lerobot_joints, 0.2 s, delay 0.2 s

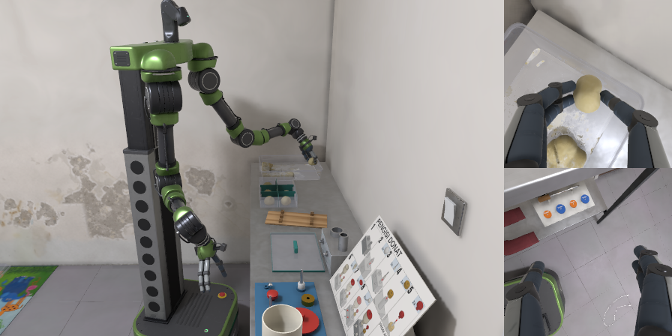R joints 55 -17 109 32 -99 38, 321 -438 803, 32 -28 -91, -16 -96 24, 126, tips 0 -75 146, 12 74 147, -12 74 147. L joints 47 28 69 42 -79 71, 577 644 899, 33 31 -89, 65 -76 -3, 34, tips 0 26 146, 12 -26 147, -12 -26 147. Torso joints 672. Base. Camera 717 -1535 1672, -21 91 -36, 98 22 -1
{"right_j1.pos": 54.9, "right_j2.pos": -16.6, "right_j3.pos": 109.2, "right_j4.pos": 31.6, "right_j5.pos": -99.5, "right_j6.pos": 38.3, "right_grip.pos": 100, "right_thumb_x.pos": 0.0, "right_thumb_y.pos": -74.9, "right_thumb_z.pos": 145.6, "right_index_x.pos": 11.5, "right_index_y.pos": 73.7, "right_index_z.pos": 146.7, "right_middle_x.pos": -11.5, "right_middle_y.pos": 73.7, "right_middle_z.pos": 146.7, "left_j1.pos": 47.3, "left_j2.pos": 27.7, "left_j3.pos": 68.7, "left_j4.pos": 42.5, "left_j5.pos": -78.9, "left_j6.pos": 70.7, "left_grip.pos": 27, "left_thumb_x.pos": 0.0, "left_thumb_y.pos": 25.6, "left_thumb_z.pos": 145.8, "left_index_x.pos": 11.5, "left_index_y.pos": -25.7, "left_index_z.pos": 146.6, "left_middle_x.pos": -11.5, "left_middle_y.pos": -25.7, "left_middle_z.pos": 146.9, "t1.pos": 672.2, "forward.pos": 0.0, "left.pos": 0.0, "turn_left.pos": 0.0}

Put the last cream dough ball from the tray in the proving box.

{"right_j1.pos": 54.9, "right_j2.pos": -16.6, "right_j3.pos": 109.2, "right_j4.pos": 31.6, "right_j5.pos": -99.5, "right_j6.pos": 38.3, "right_grip.pos": 100, "right_thumb_x.pos": 0.0, "right_thumb_y.pos": -74.8, "right_thumb_z.pos": 145.6, "right_index_x.pos": 11.5, "right_index_y.pos": 73.6, "right_index_z.pos": 146.8, "right_middle_x.pos": -11.5, "right_middle_y.pos": 73.6, "right_middle_z.pos": 146.8, "left_j1.pos": 45.1, "left_j2.pos": 18.0, "left_j3.pos": 90.3, "left_j4.pos": 42.3, "left_j5.pos": -86.9, "left_j6.pos": 89.5, "left_grip.pos": 25, "left_thumb_x.pos": 0.0, "left_thumb_y.pos": 23.6, "left_thumb_z.pos": 145.2, "left_index_x.pos": 11.5, "left_index_y.pos": -24.1, "left_index_z.pos": 146.1, "left_middle_x.pos": -11.5, "left_middle_y.pos": -23.3, "left_middle_z.pos": 146.1, "t1.pos": 672.2, "forward.pos": 0.0, "left.pos": -0.1, "turn_left.pos": 0.0}
